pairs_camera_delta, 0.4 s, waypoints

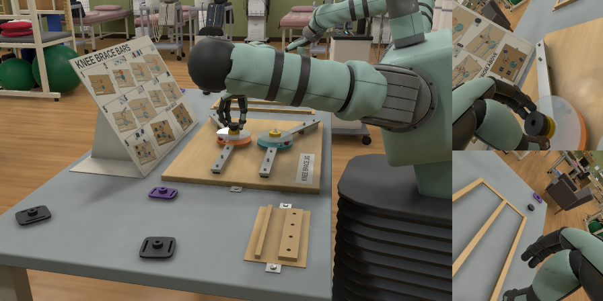R 238 -291 1555, 1 93 37, -91 -14 39, 42, tips 13 12 105, 18 67 105, 3 67 105. L 20 -70 1143, 3 93 37, 72 24 -65, 33, tips 12 -17 104, 20 -62 105, 5 -62 105. Base. Camera 432, -1 -93 -37

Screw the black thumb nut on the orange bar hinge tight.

R: position x=+0 y=+0 z=+0 rotation rx=+0.0 ry=+0.0 rz=+0.0 grip=+1 thumb thumb_x=+0 thumb_y=+0 thumb_z=+0 index index_x=+0 index_y=-1 index_z=+0 middle middle_x=+0 middle_y=+0 middle_z=+0 | L: position x=-1 y=-1 z=+0 rotation rx=-0.8 ry=-34.7 rz=-13.1 grip=-9 thumb thumb_x=+0 thumb_y=-5 thumb_z=+0 index index_x=+0 index_y=+5 index_z=+0 middle middle_x=+1 middle_y=+5 middle_z=+0 | base forward=+0 left=+0 turn_left=+0.0
